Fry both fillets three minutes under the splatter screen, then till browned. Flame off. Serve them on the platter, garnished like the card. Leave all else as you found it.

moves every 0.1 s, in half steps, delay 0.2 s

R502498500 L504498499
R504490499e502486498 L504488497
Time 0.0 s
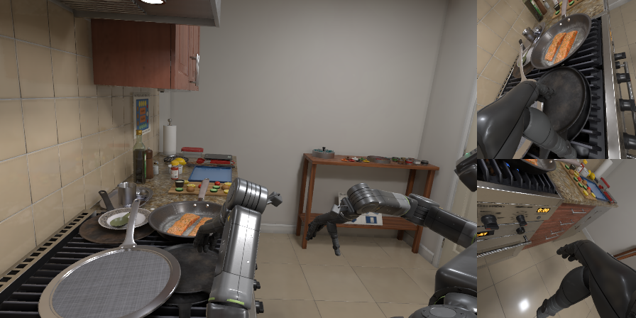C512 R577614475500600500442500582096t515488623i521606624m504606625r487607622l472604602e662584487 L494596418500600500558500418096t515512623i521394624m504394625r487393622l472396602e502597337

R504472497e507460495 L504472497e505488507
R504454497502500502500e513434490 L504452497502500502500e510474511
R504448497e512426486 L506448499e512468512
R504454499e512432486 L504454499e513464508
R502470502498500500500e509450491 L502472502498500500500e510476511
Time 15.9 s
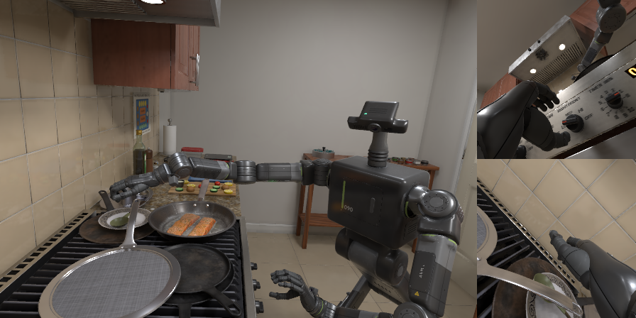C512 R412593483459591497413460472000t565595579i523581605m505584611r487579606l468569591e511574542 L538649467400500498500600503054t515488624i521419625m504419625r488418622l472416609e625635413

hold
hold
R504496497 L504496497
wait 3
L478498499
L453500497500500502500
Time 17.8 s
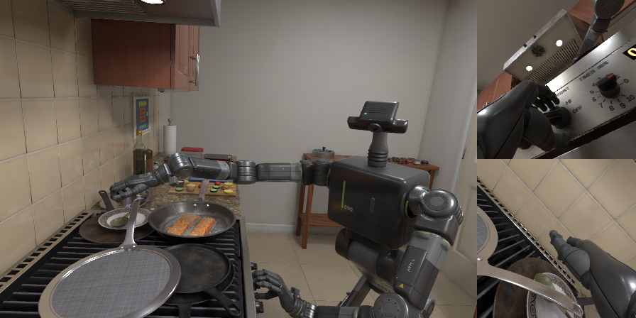C512 R412593482459591497413460472000t565595579i523581605m505584611r487579606l468569591e511574542 L521650466400500498500600504054t515488624i521419625m504419625r488418622l472416609e615634420

Lt500489500i500512500m500511500r500512500l500513500
Li500499500m500502500l500505500
Lt502485496i500507498m500503499r500502500l501500500
Lt504469488i499517495m500507497l500497500
Lt505458480i499525492m501512495
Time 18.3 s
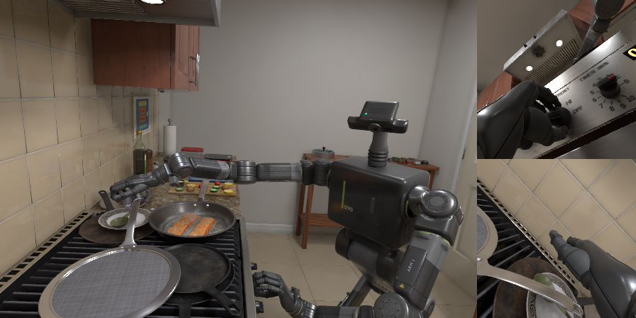C512 R412593482459591497413460472000t565595579i523581605m505584611r487579606l468569591e511574542 L521650466400500498500600504034t515477625i521427626m504429626r488435622l472433609e615634420

Lt505460481m501513495
Lt505459481i499528491m501515495r500502500l500503500
hold
hold
hold
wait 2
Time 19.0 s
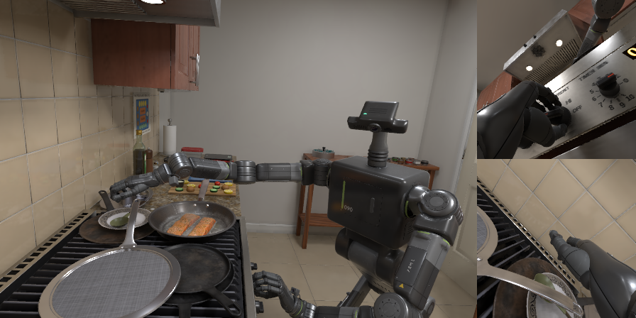C512 R412593482459591497413460472000t565595579i523581605m505584611r487579606l468569591e511574542 L521650466400500498500600504030t515474624i522429625m504430625r488436622l472434609e615634420

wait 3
L500496500484500500500
L500496500469500499500e490480477
L500496500459500498500
L500496502457500499500
L500496502455500499500
L500496502455502499500
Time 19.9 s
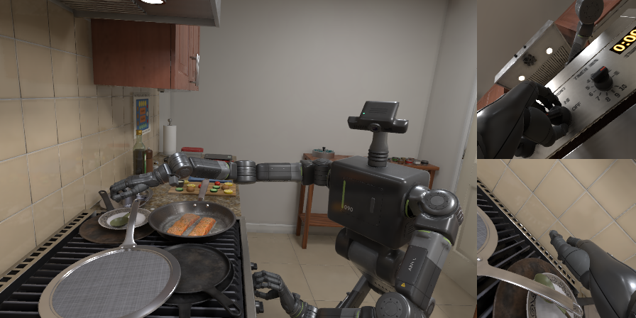C512 R412593482459591497413460472000t565595579i523581605m505584611r487579606l468569591e511574542 L521650466400500497500599484030t517474624i522429625m504430625r488436622l472434609e614631416

L500496502457502499500
L501496504458502501500
L501496504458500501500
L501496504455500499500
L501496504455500499500t502458480
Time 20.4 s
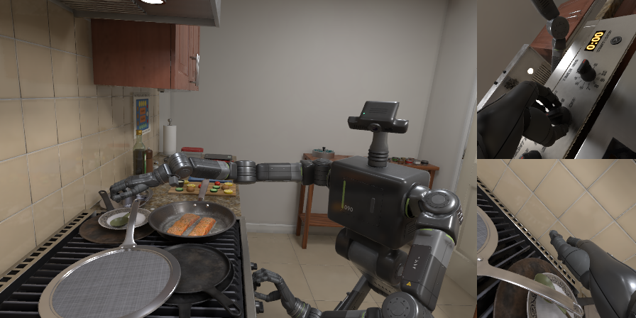C512 R412593482459591497413460472000t565595579i523581605m505584611r487579606l468569591e511574542 L521650466400499498501587451030t517475624i522429625m504430625r488436622l472434609e614626409

L501496504457502499500
L501496504457502499500
L499496504457500499500
L499498504455500499500e492468477
L499498504455500499500
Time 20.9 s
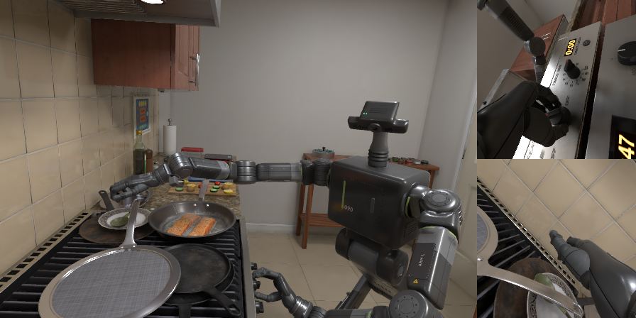C512 R412593482459591497413460472000t565595579i523581605m505584611r487579606l468569591e511574542 L521649466400500498502564423030t517475624i522429625m504430625r488436622l472434609e614619402

L499498504455502499500t501458480
L499498504457500499500
L499498504457500499500
L499498504457500499500
L499498504457502499500
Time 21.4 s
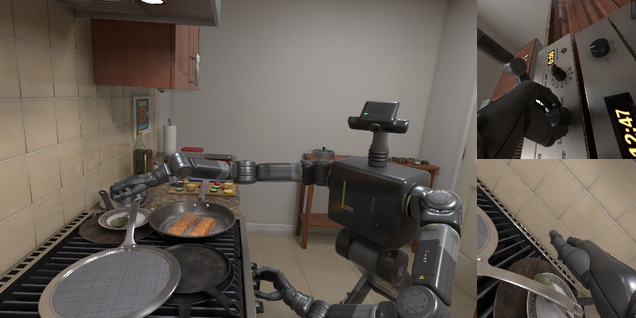C512 R412593482459591497413460472000t565595579i523581605m505584611r487579606l468569591e511574542 L521649466400499498502533406030t516475624i522429625m504430625r488436622l472434609e613612396

L499498504455500499500
L501498504455500497500e498480488
L501498504457500497500
L499498504457500499500
L499500504457500499500t501458480m501514495
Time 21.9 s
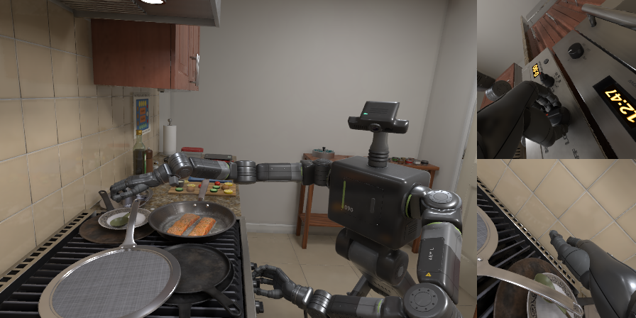C512 R412593482459591497413460472000t565595579i523581605m505584611r487579606l468569591e511574542 L521649466400500498502498400030t516475624i522429625m504430625r488436622l472434609e614608392

L499498504455500499500
L499498504457500499500e456442503
L499498504459500498500
L499500504463500498500
L499500504476500500500
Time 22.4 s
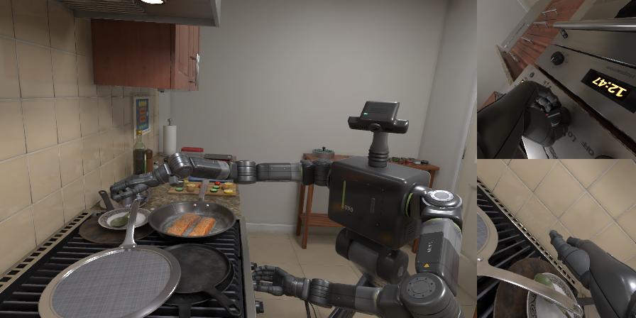C512 R412592482459591497413460472000t565595579i523581605m505584611r487579606l468569591e511574542 L521649466400499498502464407030t516475624i522429625m504430625r488436622l472434609e611600391

hold
hold
hold
hold
Lt500458480i498526491
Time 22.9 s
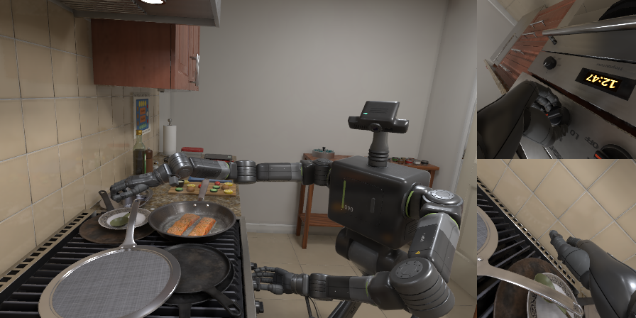C512 R412593482459591497413460472000t565595579i523581605m505584611r487579606l468569591e511574542 L521649466400499498502452412030t516475624i522429625m504430625r488436622l472434609e604592392

hold
hold
hold
hold
hold
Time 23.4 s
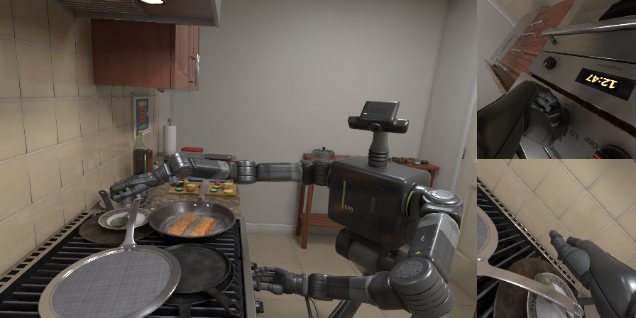C512 R412593482459591497413460472000t565595579i523581605m505584611r487579606l468569591e511574542 L521649466400499498502452412030t515475624i520429625m504430625r488436622l472434609e604592392

hold
hold
hold
hold
hold
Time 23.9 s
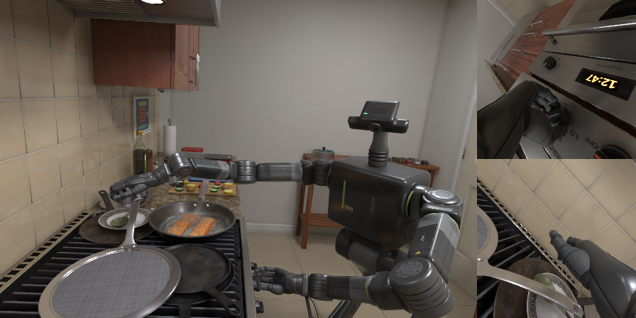C512 R412593482459591497413460472000t565595579i523581605m505584611r487579606l468569591e511574542 L521649466400499498502452412030t515475624i520429625m504430625r488436622l472434609e604592392

hold
hold
hold
hold
hold
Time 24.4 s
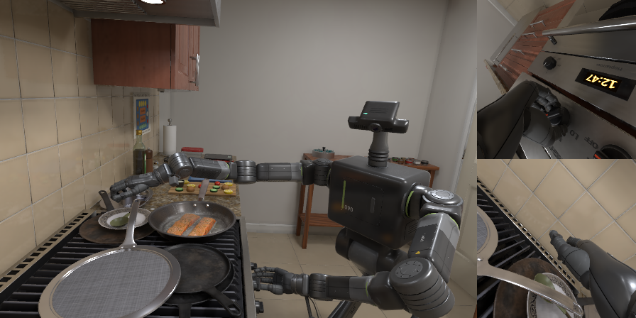C512 R412593482459591497413460472000t565595579i523581605m505584611r487579606l468569591e511574542 L521649466400499498502452412030t515475624i520429625m504430625r488436622l472434609e604592392

Lt500458480
hold
hold
hold
hold
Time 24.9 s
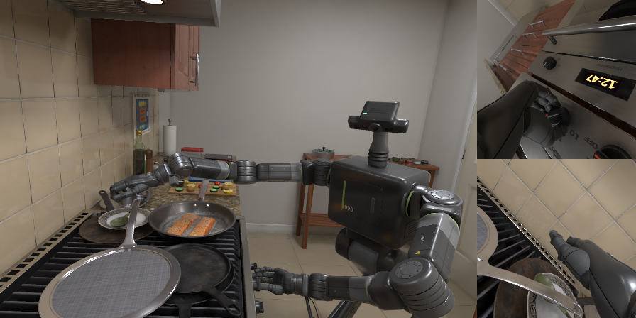C512 R412593482459591497413460472000t565595579i523581605m505584611r487579606l468569591e511574542 L521649466400499498502452412030t514475624i520429625m504430625r488436622l472434609e604592392

hold
hold
hold
hold
hold
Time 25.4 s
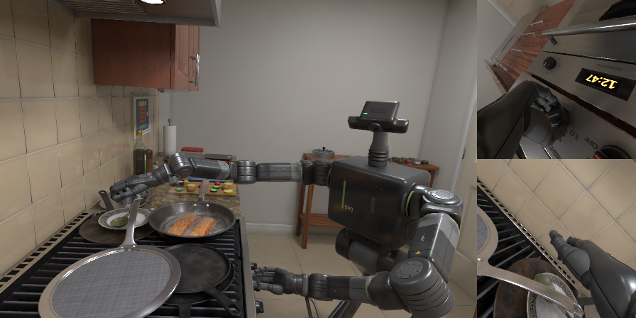C512 R412593482459591497413460472000t565595579i523581605m505584611r487579606l468569591e511574542 L521649466400499498502452412030t514475624i520429625m504430625r488436622l472434609e604592392

hold
hold
hold
hold
hold
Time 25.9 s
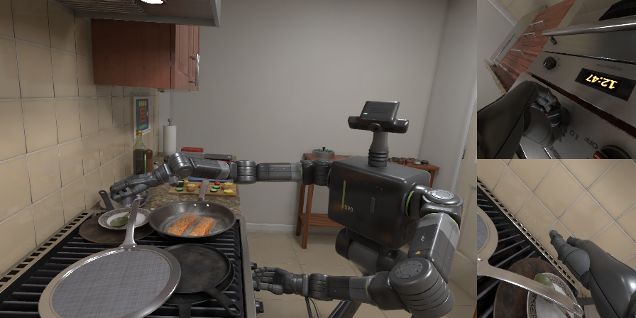C512 R412593482459591497413460472000t565595579i523581605m505584611r487579606l468569591e511574542 L521649466400499498502452412030t514475624i520429625m504430625r488436622l472434609e604592392

hold
hold
hold
hold
hold
